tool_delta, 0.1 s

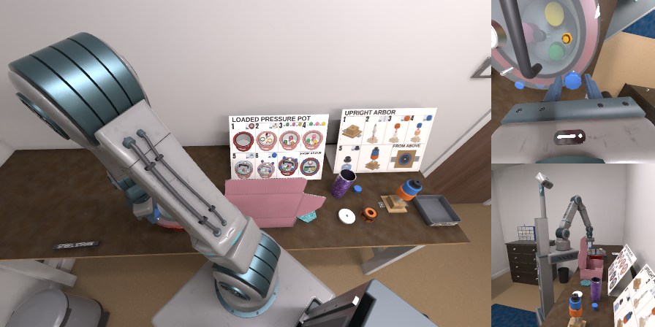R -306 666 330, -1 100 0, 30 0 -95, 43. Base. Head -47 50. Camera 822, 1 77 64, 100 -1 0

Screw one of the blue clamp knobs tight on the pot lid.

R500500500500500440500
